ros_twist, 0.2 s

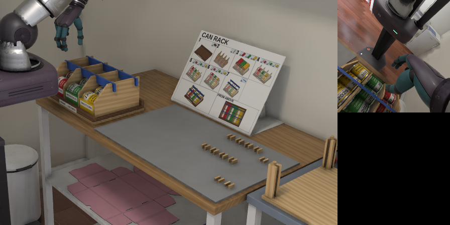R 354 203 1074, 8 -3 -100, -97 -22 -7, 60, tips 15 9 124, 23 84 125, 6 84 126, -10 40 66, -21 39 60. Base. Camera -618 -1530 1662, 59 71 -39, 78 -63 4

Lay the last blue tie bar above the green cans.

finished: true
